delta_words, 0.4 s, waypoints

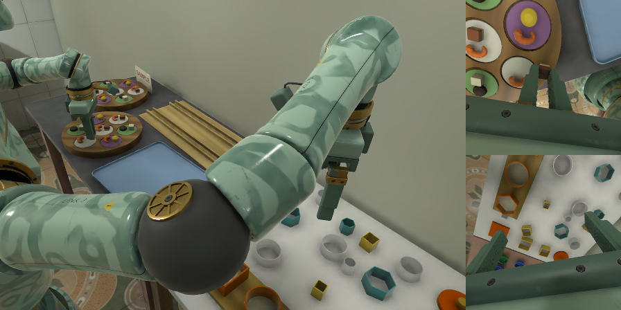R 158 339 392, 0 100 0, 13 0 99, 110. L -399 554 837, 1 100 -1, 13 -1 -99, 15. Base. Camera 634, 3 59 81, 100 -5 0

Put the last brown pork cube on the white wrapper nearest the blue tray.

R right 0 L left 24 down 10 away 31 cw 1 close 1 B500500500
